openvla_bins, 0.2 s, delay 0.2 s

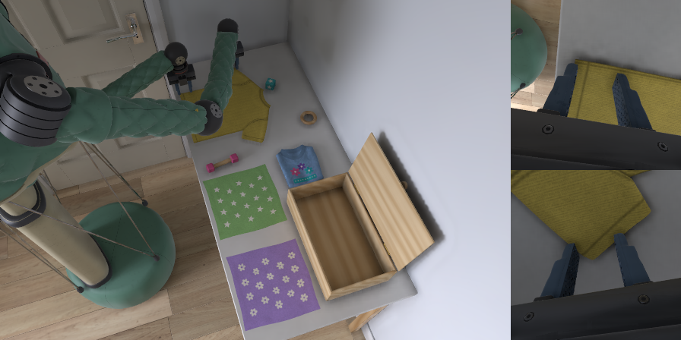R -107 -455 1832, 1 51 86, -95 26 -14, 40. L -302 -341 1766, 1 51 86, 95 -26 14, 40. Base. Camera 2155, -1 -51 -86

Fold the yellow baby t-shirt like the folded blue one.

128 130 132 128 128 128 93 128 130 131 128 128 128 93 128 128 128
